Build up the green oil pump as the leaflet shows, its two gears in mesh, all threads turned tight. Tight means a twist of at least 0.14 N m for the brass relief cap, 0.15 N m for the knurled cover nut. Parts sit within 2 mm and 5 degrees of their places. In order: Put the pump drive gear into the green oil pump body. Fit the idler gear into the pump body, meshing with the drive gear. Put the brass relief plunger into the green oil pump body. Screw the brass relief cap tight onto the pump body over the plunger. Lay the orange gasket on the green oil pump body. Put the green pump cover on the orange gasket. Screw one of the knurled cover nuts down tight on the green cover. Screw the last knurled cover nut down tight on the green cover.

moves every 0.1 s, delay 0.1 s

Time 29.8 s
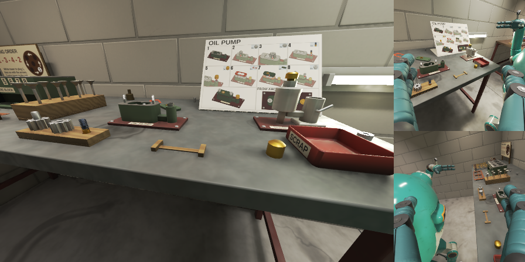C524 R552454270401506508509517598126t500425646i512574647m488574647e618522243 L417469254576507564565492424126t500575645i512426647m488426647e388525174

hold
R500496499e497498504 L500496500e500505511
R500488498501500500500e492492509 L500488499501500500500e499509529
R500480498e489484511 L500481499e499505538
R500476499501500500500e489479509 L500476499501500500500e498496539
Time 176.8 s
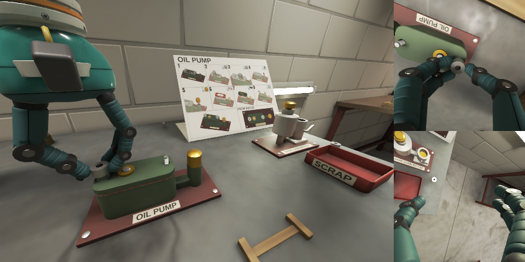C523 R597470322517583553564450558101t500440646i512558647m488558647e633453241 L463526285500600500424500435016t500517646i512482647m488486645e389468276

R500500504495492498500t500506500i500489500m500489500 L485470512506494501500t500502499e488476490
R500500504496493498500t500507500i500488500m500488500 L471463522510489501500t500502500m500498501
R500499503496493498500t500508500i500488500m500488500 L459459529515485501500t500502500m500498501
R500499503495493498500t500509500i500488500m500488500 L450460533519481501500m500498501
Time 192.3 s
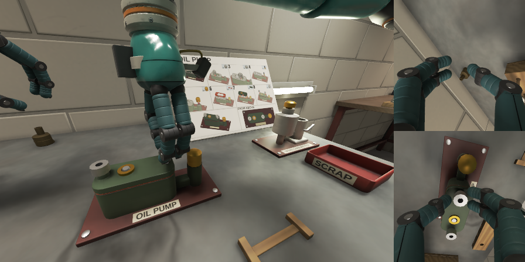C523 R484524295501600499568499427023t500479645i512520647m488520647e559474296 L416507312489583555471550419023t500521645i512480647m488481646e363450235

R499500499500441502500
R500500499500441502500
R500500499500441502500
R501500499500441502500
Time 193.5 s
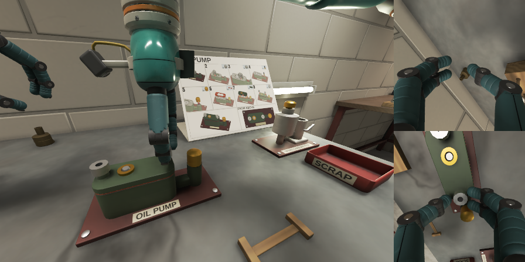C523 R484524294500600500472500596023t500479645i512520647m488520647e560471296 L416507312489583555471550419023t500521645i512480647m488481646e363450235

R501500501501441501500
R500500501501441501500
R500500500500445502500
R500500500500466501500
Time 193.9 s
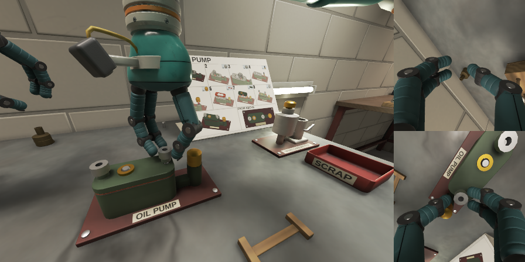C523 R485524294500600500408500539023t500479645i512520647m488520647e560470296 L416507312489583555471550419023t500521645i512480647m488481646e363450235

R500500500500488500500
hold
hold
Rt500504500i500496500m500496500
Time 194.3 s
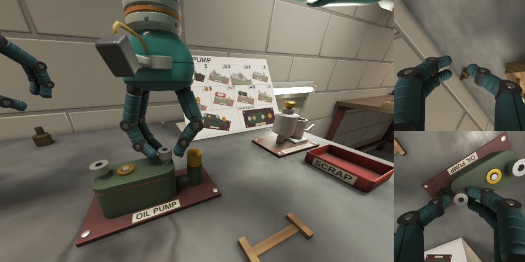C523 R484524294500600500400500509023t500479645i512520647m488520647e560470296 L416507312489583555471550419023t500521645i512480647m488481646e363450235

Rt500505500i500495500m500495500
R500500500500501500500t500505500i500495500m500495500
R500500500500503500500t500505500i500495500m500495500
R500500500500508500500t500502499i500498499m500498499
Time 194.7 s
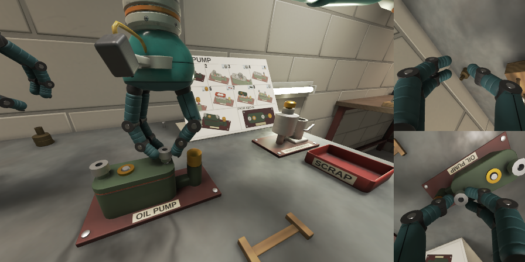C523 R484524294500600500401500511015t500484646i512516647m488516647e560470296 L416507312489583555471550419023t500521645i512480647m488481646e363450235

R500500500500516500500t500507497i500495498m500494498
R500500500500533499500t500513494i500491496m500490496
R500500500500550499500t500512495
R500500500500557499500t500510496i500492497m500493497
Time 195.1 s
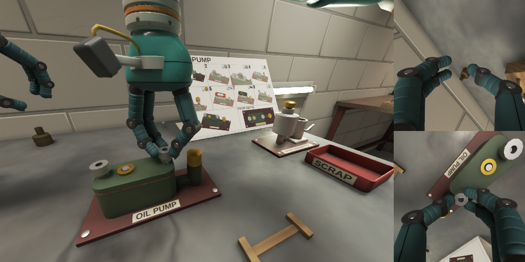C523 R484524294500600500411500547011t500486645i512514646m488514646e560470296 L416507312489583555471550419023t500521645i512480647m488481646e363450235

R499500500500558498500i500493498m500494498
R499500500499559498500t500511495i500492497m500493497
R499500500500559499500t500512495i500491497m500492497
R500500501500558499500t500513495i500490497m500491497
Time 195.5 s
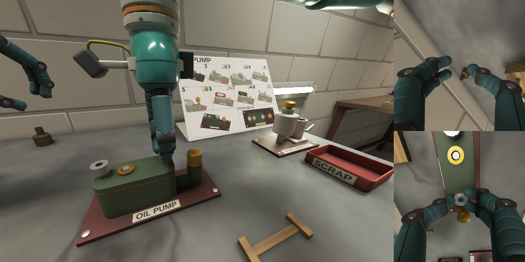C523 R484525294500600500479500598011t500485645i512514646m488513646e560471296 L416507312489583555471550419023t500521645i512480647m488481646e363450236

R500500501500558498500t500514494
R500500501499559498500
R500500501500559498500
R500500501500559498500
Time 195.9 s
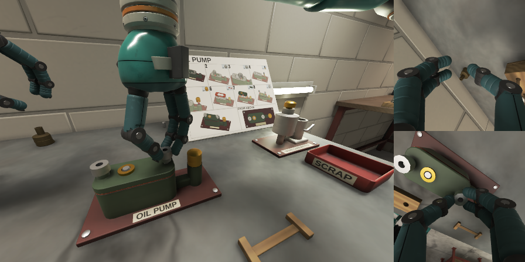C523 R484525294500600500562500578010t500485645i512513646m488513646e559472296 L416507312489583555471550419023t500521645i512480647m488481646e363450235

R500500502500559498500
R500500502500558499500
R501500502500558499500
R501500502500559498500
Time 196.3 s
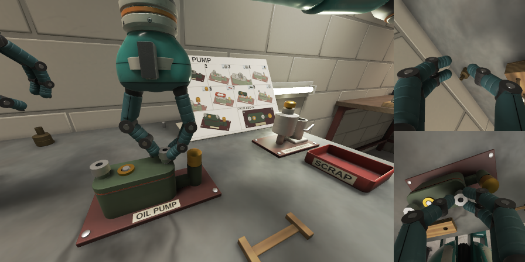C523 R483525294500600500600500502010t500485645i512513646m488513646e559472296 L416507312489583555471550419023t500521645i512480647m488481646e363450236

R501500502499559498500
R502500502500558498500
R502500501500558498500
R502500501500559498500
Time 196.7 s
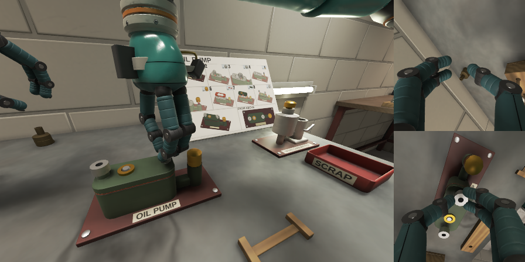C523 R484525295500600500565500424010t500486645i512513646m488513646e559473296 L416507312489583555471550419023t500521645i512480647m488481646e363450235

R502500501500558499500
R502500500500558499500e502507499
R503500500499559498500
R502500500499559498500
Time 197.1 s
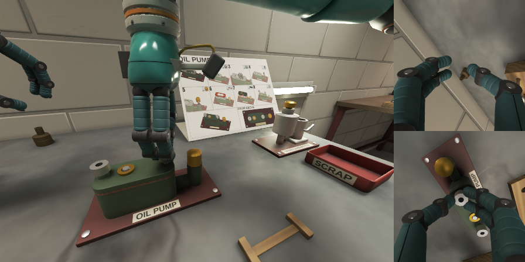C523 R484525295500600500482500402010t500486645i512513646m488513646e559475296 L416507312489583555471550419023t500521645i512480647m488481646e363450235

R502500500500558498500
R502500499500558498500i500489495m500490496
R501500499500555499500
R501500500500534499500
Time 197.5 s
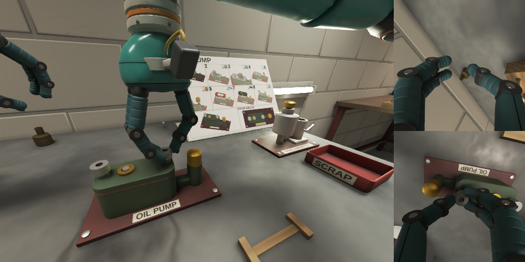C523 R484525295500600500413500451010t500486645i512514646m488514646e559477295 L416507312489583555471550419023t500521645i512480647m488481646e363450235

R501500500
hold
R501500500500500500500
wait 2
Rt500510496i500491497m500492497
R500500500500498500500t500503499i500497499m500497499
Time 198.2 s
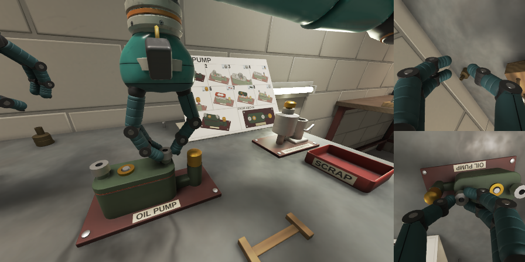C523 R484525295500600500405500469010t500487645i512514646m488514646e560478295 L416507312489583555471550419023t500521645i512480647m488481646e363450235

R500500500500494500500t500499500i500501500m500501500
R500500500500487500500t500498500i500502500m500502500
R500500501500469501500t500497500i500503500m500503500
R500500501500451501500t500497500i500503500m500504500
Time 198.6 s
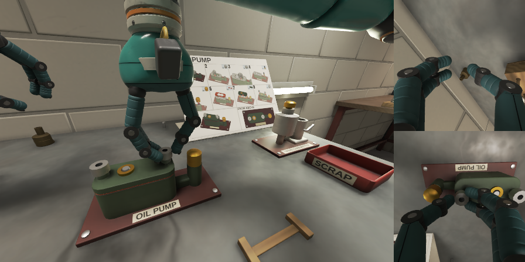C523 R484525295500600500411500454014t500484645i512517647m488515647e559478295 L416507312489583555471550419023t500521645i512480647m488481646e363450235

R500500500500443501500
R499500500500441502500
R499500500500441502500t500499500m500501500
R499500500501441501500t500498500
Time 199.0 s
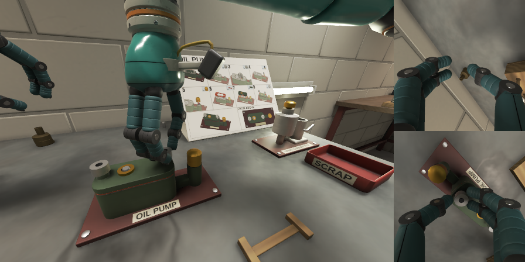C523 R484525295500600500476500403020t500482645i512519647m488519647e559476296 L416507312489583555471550419023t500521645i512480647m488481646e363450235

R499500500501441502500
R499500499500441502500
R499500499500441501500
R499500500500441501500
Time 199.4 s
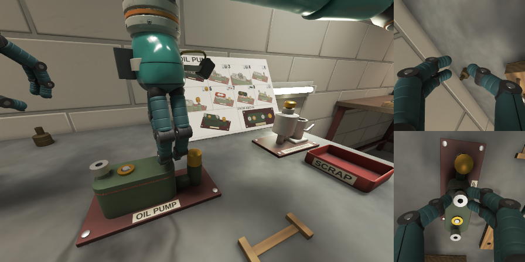C523 R484525295500600500560500420022t500480645i512519647m488519647e559474296 L416507312489583555471550419023t500521645i512480647m488481646e363450235

R499500499500441502500
R500500499500441502500
R500500499500441502500
R500499499500441502500
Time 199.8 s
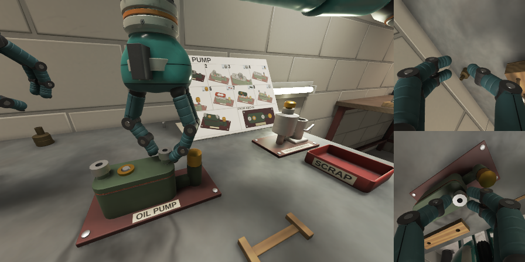C523 R484525294500600500600500497022t500480645i512519647m488519647e559473296 L416507312489583555471550419023t500521645i512480647m488481646e363450235

R500499499501441502500
R500500499501441502500
R501501500500441501500
R501500500500441501500
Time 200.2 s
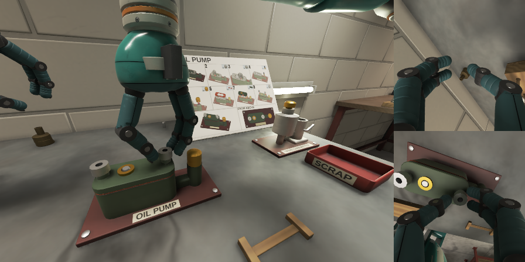C523 R484525294500600500565500576022t500480645i512519647m488519647e559472296 L416507312489583555471550419023t500521645i512480647m488481646e363450235

R501500500500441502500
R501500500500441502500
R501500500500441501500
R501500500500441501500
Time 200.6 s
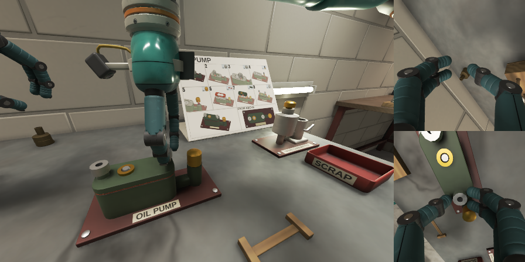C523 R484525294500600500482500598022t500480645i512519647m488519647e560471296 L416507312489583555471550419023t500521645i512480647m488481646e363450235

R500500500500441502500
R500500501500441502500
R501500501500441502500
R501500501500446502500
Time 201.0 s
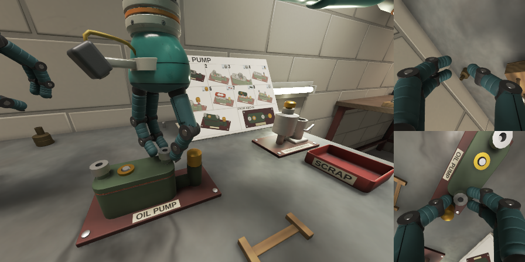C523 R484525294500600500412500547022t500480645i512519647m488519647e560470296 L416507312489583555471550419023t500521645i512480647m488481646e363450235

R500500500501466501500
R500500500501488500500
R500500500500498500500
hold
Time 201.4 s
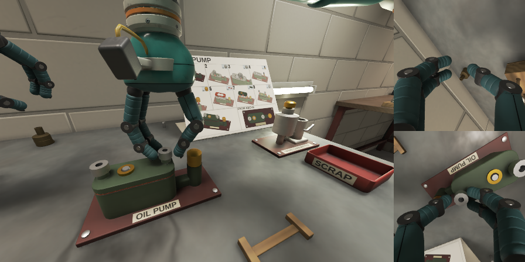C523 R485525294500600500400500507022t500480645i512519647m488519647e560470296 L416507312489583555471550419023t500521645i512480647m488481646e363450235

hold
Rt500503500i500495500m500496500
Rt500504500m500495500
R500500500500501500500t500504500i500495500m500495500
R500500500500503500500t500504501i500499500m500494500
